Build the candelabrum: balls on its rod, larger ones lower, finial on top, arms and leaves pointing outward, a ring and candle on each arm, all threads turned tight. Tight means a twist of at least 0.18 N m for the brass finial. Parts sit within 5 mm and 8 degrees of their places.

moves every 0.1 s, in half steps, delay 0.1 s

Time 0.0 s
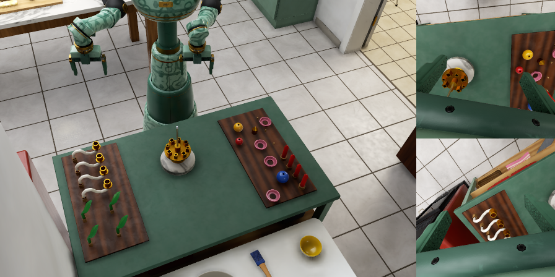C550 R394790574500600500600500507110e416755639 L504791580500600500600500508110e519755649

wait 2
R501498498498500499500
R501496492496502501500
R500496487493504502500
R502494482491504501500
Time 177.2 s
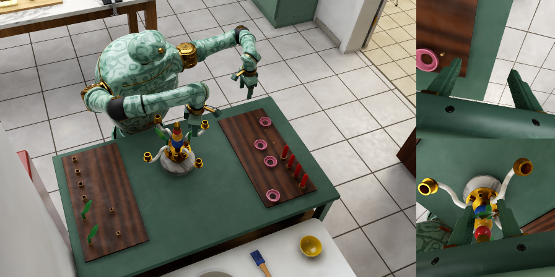C550 R506815519500600500491500400034e435775510 L565847609500600500462500593070e560813678

R486546512
R487524502
R494506500
hold
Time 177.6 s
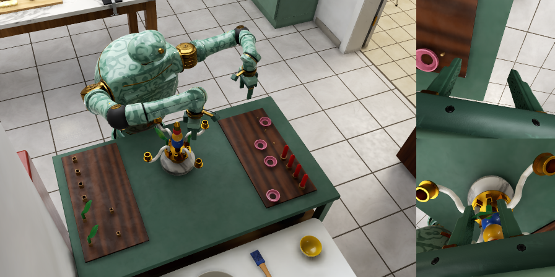C550 R504825523501600501489501401034e435781506 L565847609500600500462500593070e560813678

hold
R498500499
R498504499
R496508501500502500500
R496508501
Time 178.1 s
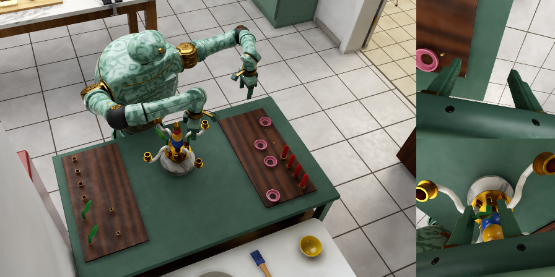C550 R504825523501600501489501401034e434781506 L565847609500600500462500593070e560813678

R496508499
R498510499
R497510501
R499508502
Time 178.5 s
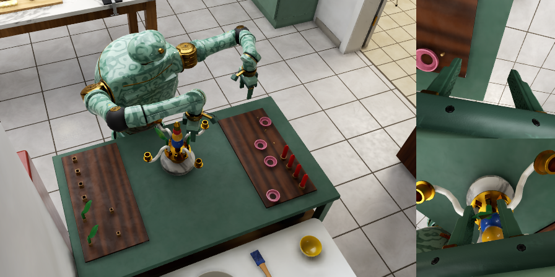C550 R504827523501600501489501401034e434782505 L565847609500600500462500593070e560813678

R499508502
R499510502
R498510499501500498500
R498510499
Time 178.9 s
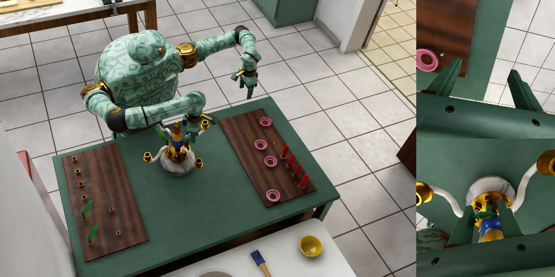C550 R504830523501600501489501401034e434783504 L565847609500600500462500593070e560813678

R499510502
R499508502
R499508502
R499510502
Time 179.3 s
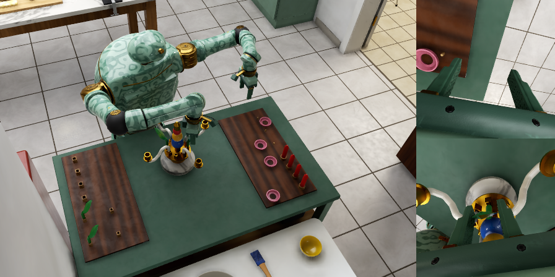C550 R504832523501600501489501401034e434785503 L565847609500600500462500593070e560813678

R500508500
R500504500
hold
hold
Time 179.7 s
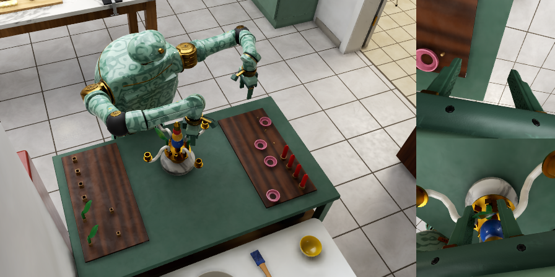C550 R504834523501600501489501401034e434786503 L565847609500600500462500593070e560813678

R499500502500500500512
hold
hold
R498500499
hold
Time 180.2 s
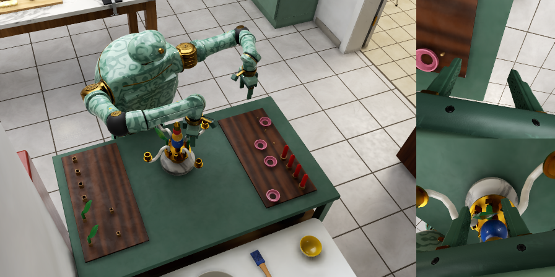C550 R504834523501600501489501401046e434786503 L565847609500600500462500593070e560813678

hold
hold
hold
R504486501
R511464499
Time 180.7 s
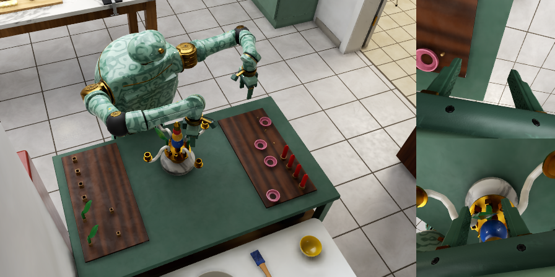C550 R504834523501600501489501401046e434786502 L565847609500600500462500593070e560813678

R516438497500500500508
R519416493500498500500
R506408481500496500500
R481414467500492500500
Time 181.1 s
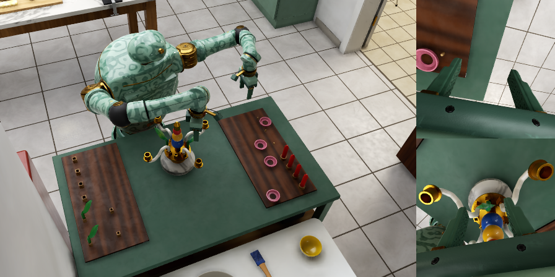C550 R507819521501600501490501401054e436779508 L565847609500600500462500593070e560813678

R454432454500490500500
R429458446500490500500
R415480444499490502500
R409492442499488502500e413502462
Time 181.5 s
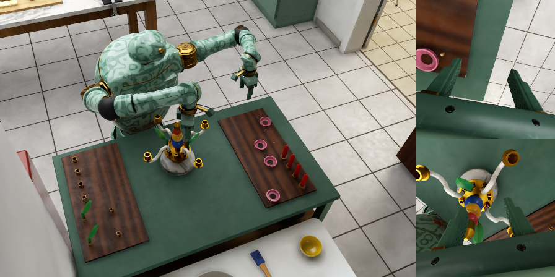C550 R496807511501600502497502400054e428771509 L565847609500600500462500593070e560813678

R409498442499488502500
R411502442499490502500
R411504444499490502500
R409506444499488502500
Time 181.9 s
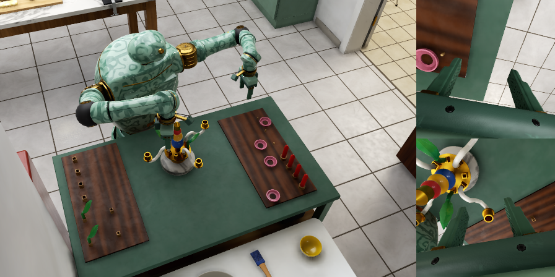C550 R477807498501600501505501400054e409772501 L565847609500600500462500593070e560813678

R411508442499488502500
R409508442499490502500
R411510444499490502500
R411510442499488502500
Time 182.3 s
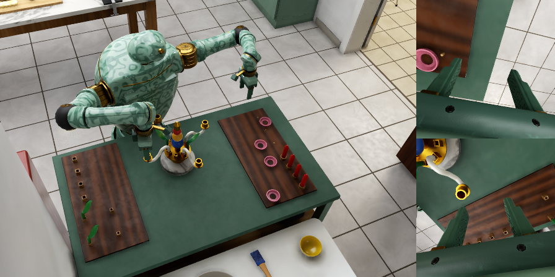C550 R457808486501600501514501401054e391774499 L565847609500600500462500593070e559813678

R409512442499488502500
R411514442499490502500
R411518442499490502500
R413520443499488502500e446528504
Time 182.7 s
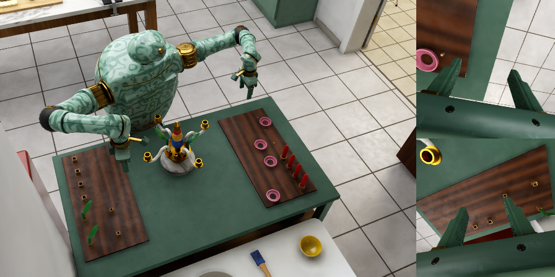C550 R438811473501600501522501403054e376778499 L565847609500600500462500593070e560813678

R413524443497488501500e449536501
R413530443497490501500e451542501
R416536446499490502500e460538502
R420544447499488502500e463538503
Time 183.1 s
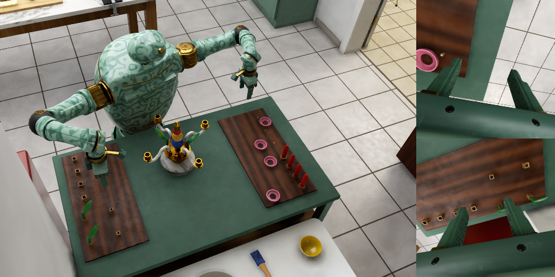C550 R420817461501600500531500405054e365785500 L564847609500600500462500593070e559813678

R427554452499490502500e466544502
R436570458499492502500e468548500
R453570470e475544500
R475558486497498501500e480534502
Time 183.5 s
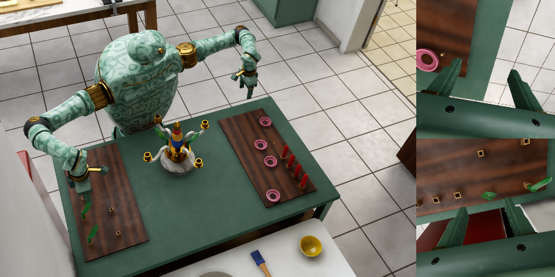C550 R405831451500600501537501407054e357794500 L564847609500600500462500593070e559813678

R491536495
hold
hold
hold
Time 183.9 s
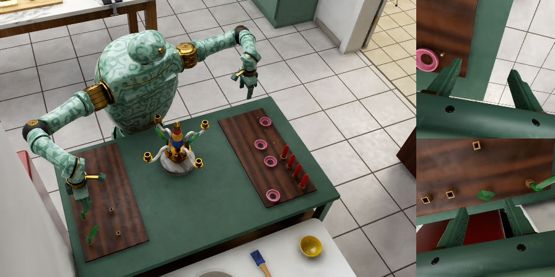C550 R403837449500600500538500407054e355799500 L565847609500600500462500593070e560813678

R500522500
R500544500
R498556499501498498500
R498554499
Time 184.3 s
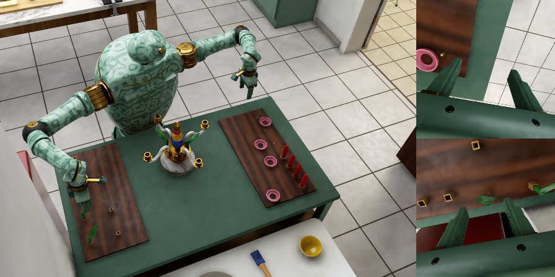C550 R403843449500600500538500407054e354801500 L565847609500600500462500593070e560813678

R499546502
R499536502500500500500
R500520500
hold
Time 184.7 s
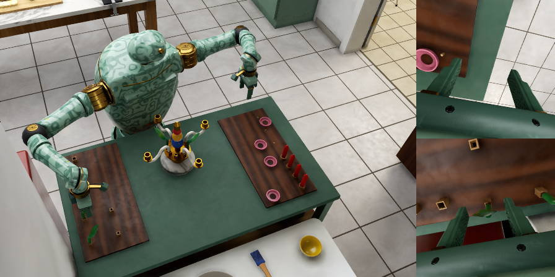C550 R403853449500600500538500408054e353805501 L565847609500600500462500593070e560813678

hold
R499498502500500500478
hold
hold
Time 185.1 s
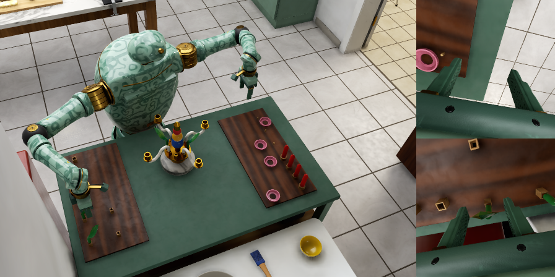C550 R403853449500600500538500408053e353806500 L565847609500600500462500593070e560813678

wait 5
R500496500
R500482500
R499466502500500500490
R499460502500500500490
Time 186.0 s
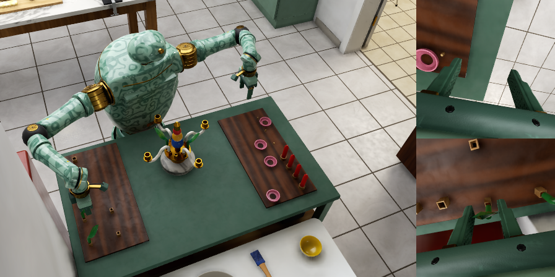C550 R403851449500600500538500408035e353805500 L565847609500600501462500593070e560813678

R500466500500500500490
R500480500
R497492501
R497498501
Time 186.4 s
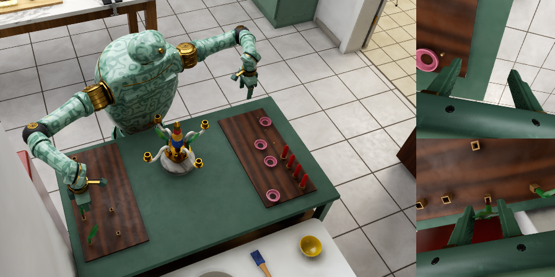C550 R403845449500600500539500408034e354803500 L565847609500600500462500593070e560813678

hold
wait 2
R501474503
R506448508500498500500
R517424520500492500500
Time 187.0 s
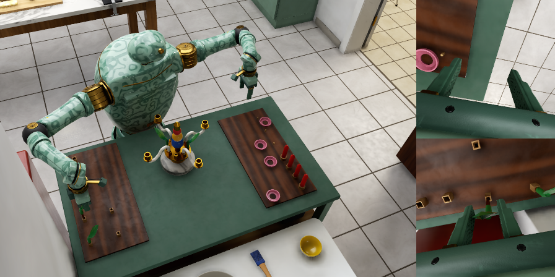C550 R403843449500600500539500408034e354802500 L564847609500600501462500593070e560813678

R528412532500488500500
R535410543499484502500
R541414549500478500500
R548418555500476500500
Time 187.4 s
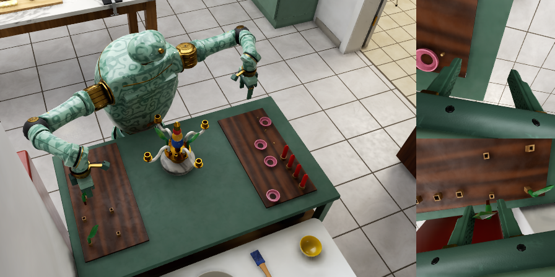C550 R408825456500600500546500411034e357794501 L565847609500600501462500593070e560813678

R550426560502478501500
R555434564502478501500
R560444568501476498500
R565454573501476498500
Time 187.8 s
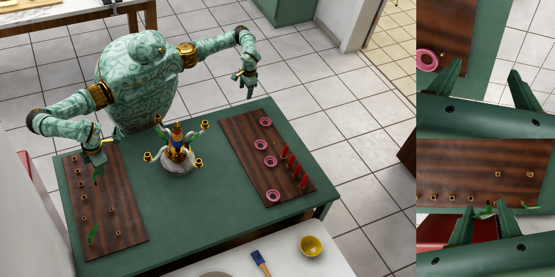C550 R419809468500600500561500421034e363784502 L565847609500600501462500593070e560813678

R566464578503476499500
R569474579502476501500
R571480579500476500500
R571488581501476498500
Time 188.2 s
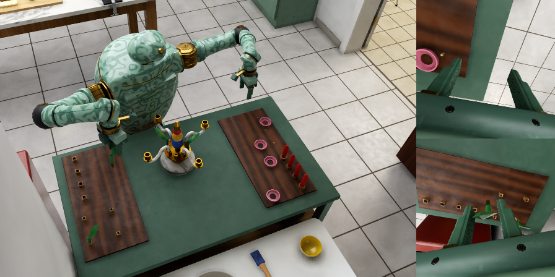C550 R432801482500600500573500432034e371777502 L565847609500600501462500593070e560813678

R570494583503478499500
R571498581503478499500
R573502582503476499500
R573506582503476499500
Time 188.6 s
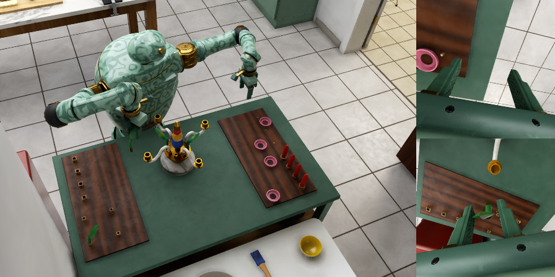C550 R449799502499600500585500447034e383773500 L564847609500600501462500593070e560813678

R571508581501476498500
R571512581501476498500
R571514581503476497500
R571520579503478497500
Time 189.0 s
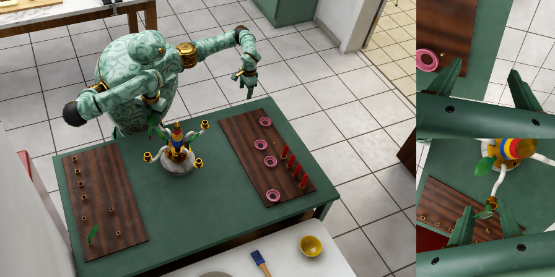C550 R465801520499600500593501464034e401771501 L565847609501600501462500593070e560813678

R571528579503478499500
R568536576503478499500
R564548569501478498500
R554566549501484498500
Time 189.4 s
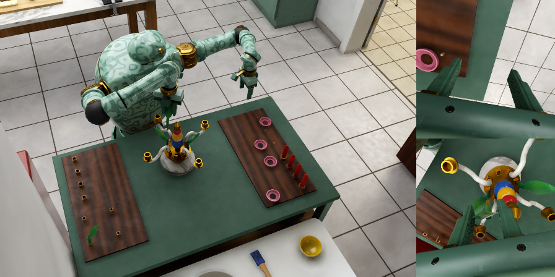C550 R478805535499600501598501478034e419772504 L565847609500600501462500593070e560813678

R541580528503490499500
R523572505503494499500
R507552490
R499526491
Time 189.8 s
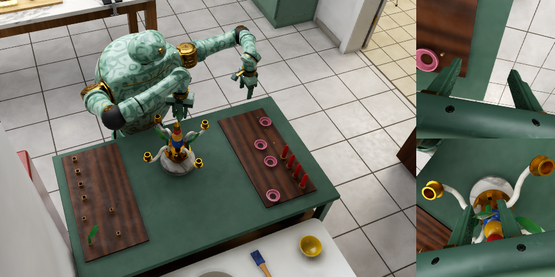C550 R488820544499600501599501489034e430780504 L565847609500600500462500593070e560813678

hold
R500500500
hold
hold
hold
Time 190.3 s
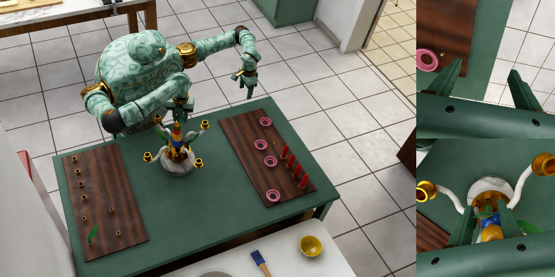C550 R489825543500600502599501489034e430782502 L565847609500600500462500593070e560813678

R498502499501500498500
R499506497
R497508497
R498508499
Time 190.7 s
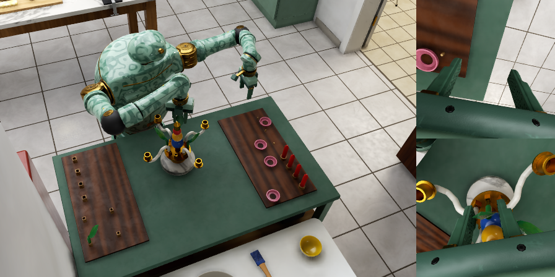C550 R489826542500600502599500489034e430783502 L565847609500600500462500593070e560813678

R498508499
R500508500
R500510500
R497510501
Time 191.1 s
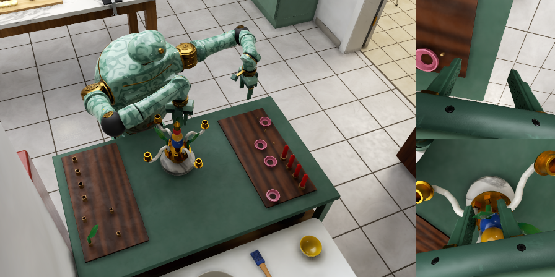C550 R489828542500600502599500489034e430784501 L565847609500600500462500593070e560813678

R497510501
R500510500
R500508500
R499508502
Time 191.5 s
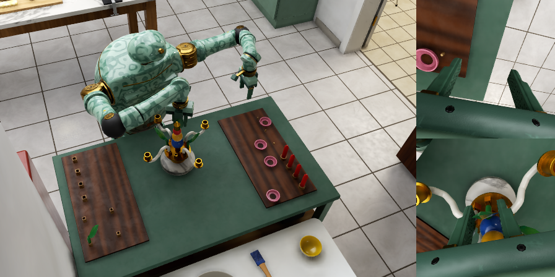C550 R489831542500600502599500489034e430786500 L565847609500600500462500593070e560813678

R499510502
R500510500
R500508500
R500508500
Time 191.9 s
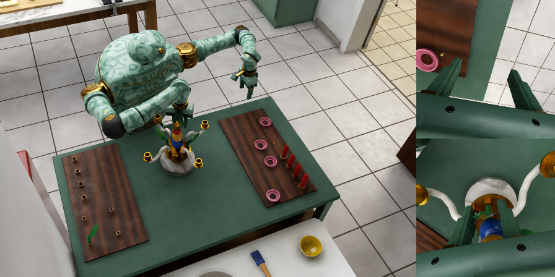C550 R489833542500600502599500489034e430787500 L565847609500600500462500593070e560813678

R499506502
hold
R498502499501500498500
R498502499
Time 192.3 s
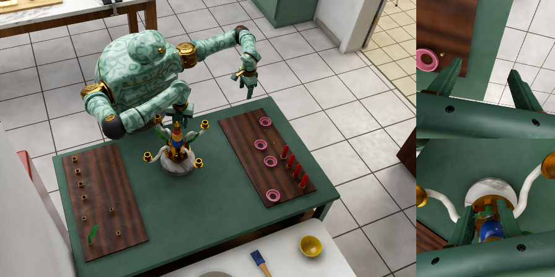C550 R489834542500600502599500489034e430788500 L565847609500600500462500593070e560813678

hold
R500500500
hold
hold
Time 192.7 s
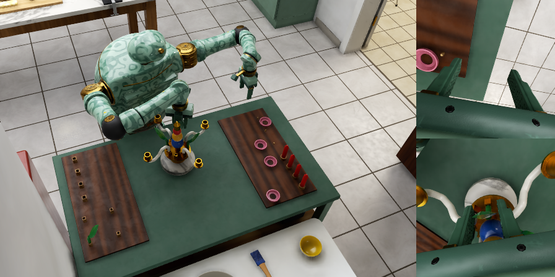C550 R488834542501600502599500489034e430788499 L565847609500600500462500593070e560813678

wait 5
R500500500500500500512
hold
hold
R497498501
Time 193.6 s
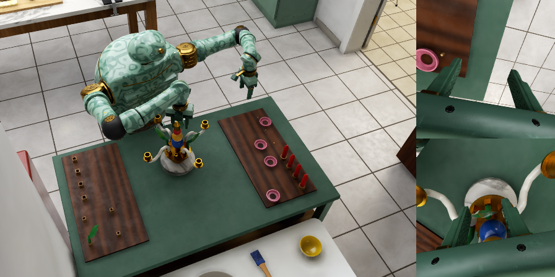C550 R489834542501600502599500489046e430788499 L565847609500600500462500593070e560813678

hold
hold
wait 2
R499494502
R501476509
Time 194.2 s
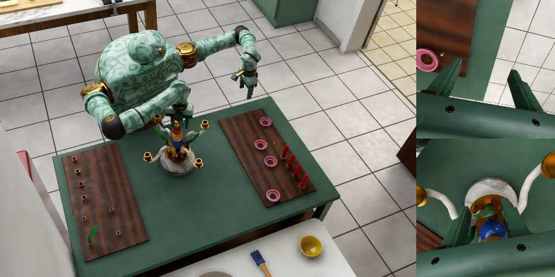C550 R488834542501600502599500489046e430788499 L565847609500600500462500593070e560813678

R501454517498502499508
R498426520
R493406515500506500500
R481402494500512500500
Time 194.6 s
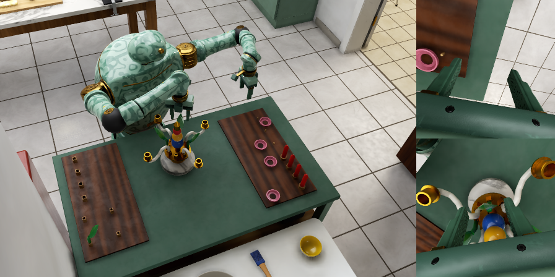C550 R488821545501600501599499488054e430782503 L565847609500600501462500593070e560813678

R468412469500514500500
R458428442500518500500
R450448425499520502500
R447462416499522502500
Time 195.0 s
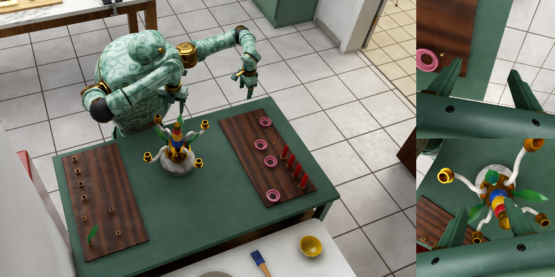C550 R481804536501600501597499476054e421771505 L565847609500600500462500593070e560813678

R446472412500522500500
R445480409500520500500
R445486409497520501500
R444488411497522501500
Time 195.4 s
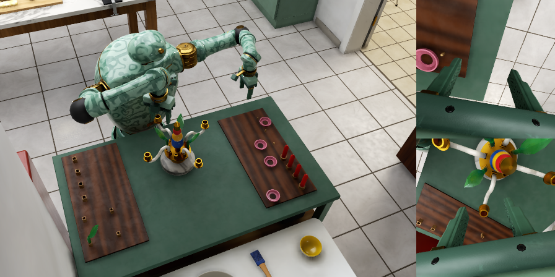C550 R469798517502600502592499461054e405769502 L565847609500600500462500593070e559813678

R443490408497522501500
R444494406497520501500
R444498406499520502500
R443498408499522502500
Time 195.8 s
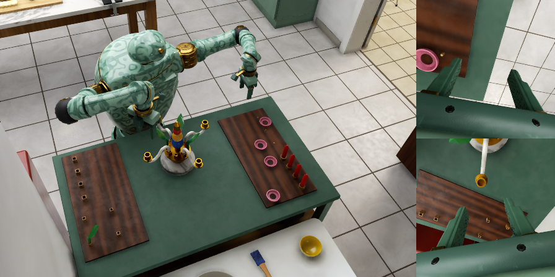C550 R458796497502600501585499447054e392769502 L565847609500600500462500593070e559813678

R443500408497522501500
R444504406497520501500
R444508406497520501500
R443512408497522503500
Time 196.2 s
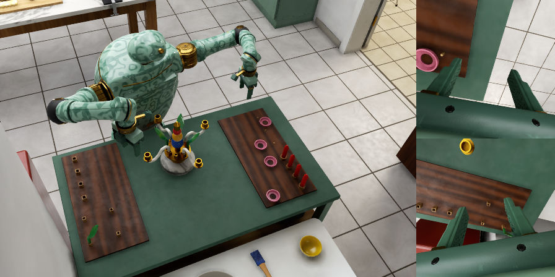C550 R446796477502600501575500434054e384770502 L565847609500600500462500593070e559813678

R445516409497522503500
R443522408497522501500
R445530409497520501500
R446538412497520501500
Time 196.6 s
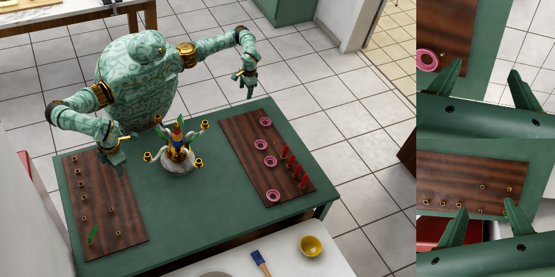C550 R435800460501600501565500424054e382772501 L565847609500600500462500593070e559813678

R449544417497522501500
R452554422499522502500
R455564425499520504500
R457570430497520503500
